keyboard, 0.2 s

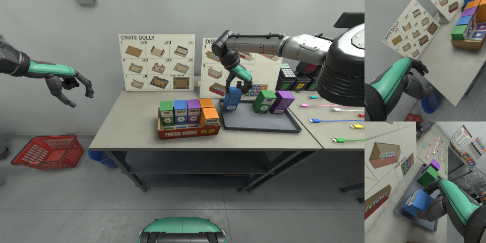R 246 323 486, 0 100 -1, 100 0 -6, 49, tips 15 14 125, 24 78 125, 6 78 125, -10 40 61, -21 39 55. L -341 249 330, 0 100 0, -44 0 -90, 42, tips 15 -19 124, 24 -75 125, 7 -75 125, -10 -40 66, -21 -39 59. Base. Head 0 38. Camera 435, 0 74 67, 100 0 0

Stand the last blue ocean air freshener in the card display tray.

R> r32 x15 ring 0 0 -2 little 0 1 -1
